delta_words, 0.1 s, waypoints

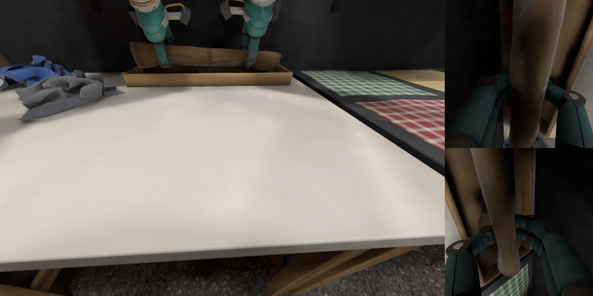R 75 68 521, -3 76 65, -4 -65 76, 13, tips 0 -32 145, 12 -1 145, -12 -1 145. L -156 76 506, -4 76 65, 5 65 -76, 0, tips 0 20 142, 12 6 143, -12 6 143. Base. Head -3 40. Camera 142, 0 64 77, 100 0 0

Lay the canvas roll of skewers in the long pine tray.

R left 1 down 17 away 31 tipnear 6 close 13t500524493i500484491m500483490 L left 3 down 16 away 30 tipnear 6 tipright 1t500484494i500512493m500512493 B500500500 E501499
